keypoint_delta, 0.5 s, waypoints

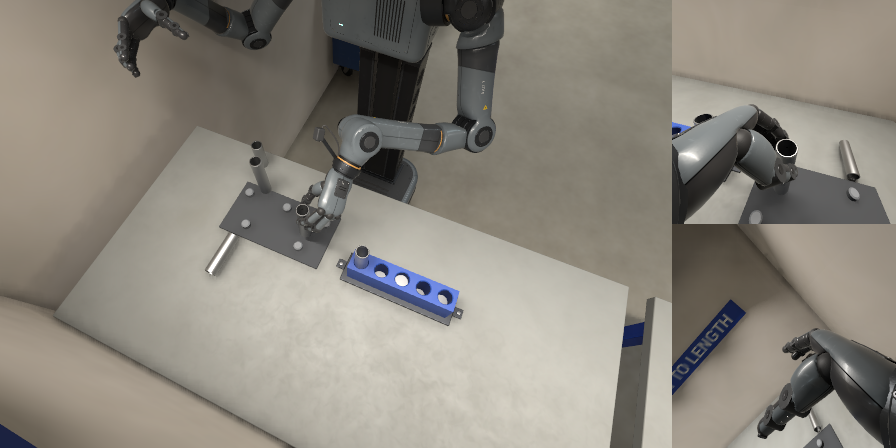R -368 490 615, 52 14 -84, -85 5 -52, 96, tips 17 -13 122, 29 106 123, 6 107 125, -18 107 121. L -92 754 375, -68 73 -5, -8 -1 100, 25, tips 16 -24 124, 25 -65 125, 6 -66 125, -13 -41 58. Base. Camera 906, -2 91 42, 100 2 0

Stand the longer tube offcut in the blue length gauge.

R500500501 L566422502504502468508502498t503482496i499509498m500509497r500498499 B500500500
